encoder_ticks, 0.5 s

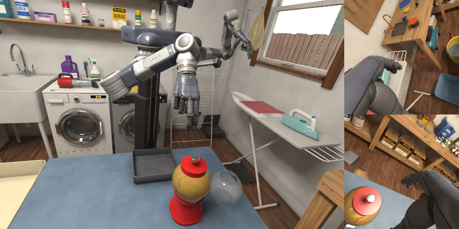R joints 68 79 -58 100 44 -108 60, 499 -432 1221, 0 0 -100, 64 -77 0, 96, tips 15 -12 123, 24 105 124, 6 106 125, -10 40 66, -21 39 59. L joints 62 100 -31 108 90 -117 44, 408 266 1377, 0 0 -100, -100 0 0, 96, tips 15 12 123, 23 -106 124, 6 -106 125, -10 -40 67, -21 -39 59. Torso joints 715. Base. Camera 742 -878 1468, -52 74 -43, 79 60 9
2822,2942,1388,3188,2553,823,2729,96,15,-12,123,24,105,124,6,106,125,-10,40,66,-21,39,59,2758,3185,1698,3278,3067,716,2551,96,15,12,123,23,-106,124,6,-106,125,-10,-40,67,-21,-39,59,715,0,0,2048

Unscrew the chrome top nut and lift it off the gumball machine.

2821,2942,1387,3186,2552,824,2728,96,15,-12,123,24,105,124,5,106,125,-10,40,66,-21,39,59,2756,3186,1695,3276,3065,718,2549,96,15,12,123,23,-106,124,5,-106,125,-10,-40,66,-21,-39,59,715,8,-4,2064
